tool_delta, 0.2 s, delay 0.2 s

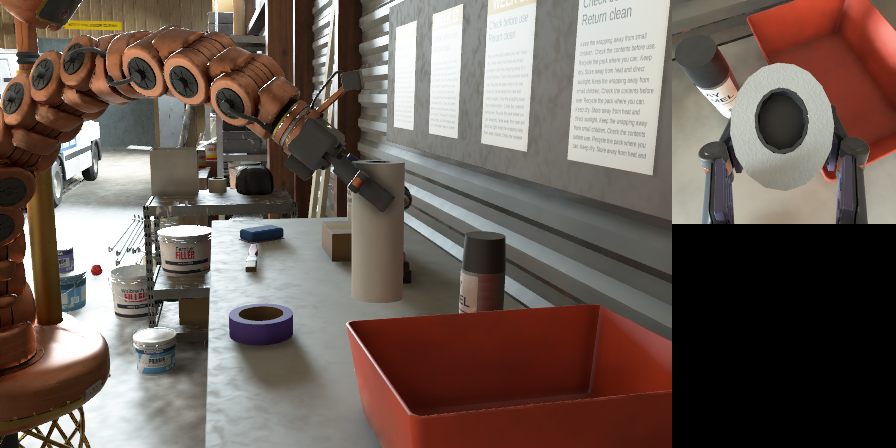R 62 128 840, 79 60 -14, -17 -1 -99, 51. Camera 401, 0 19 98, 100 -1 0

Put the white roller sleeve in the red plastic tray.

R532573533497501504499
